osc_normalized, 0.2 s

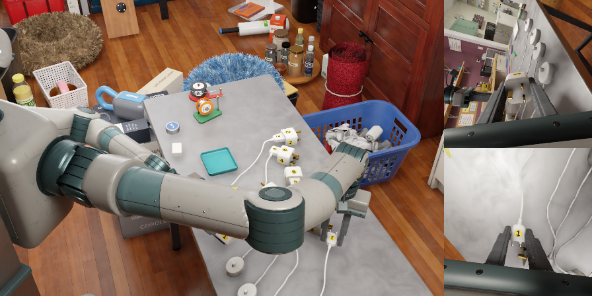R 374 -708 73, -3 3 -100, -9 100 3, 31. L 266 -469 91, -20 -94 -27, -33 32 -89, 44. Camera -546 -887 1151, 67 35 -65, 45 -89 -2

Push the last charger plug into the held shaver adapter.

[-0.132, 0.176, 0.007, 0.115, 0.061, 0.373, 0.70, -0.001, -0.003, -0.006, 0.000, 0.000, 0.000, 0.50]
